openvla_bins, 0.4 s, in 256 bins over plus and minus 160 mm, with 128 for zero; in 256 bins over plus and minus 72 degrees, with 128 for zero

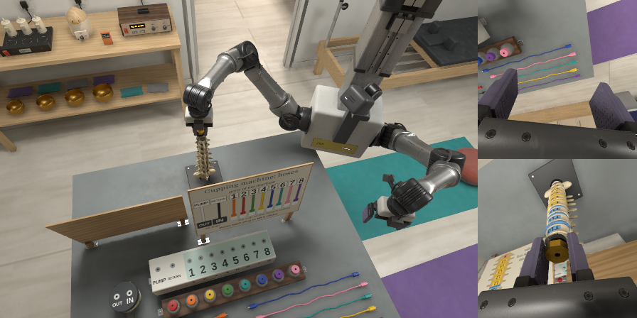R -144 -109 1113, -5 54 84, 100 1 5, 27. L 454 193 936, -5 54 84, 98 20 -7, 94. Base. Camera 1258, 5 -54 -84

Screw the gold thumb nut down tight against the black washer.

128 128 128 128 130 131 100 128 128 128 128 128 128 255 128 128 128
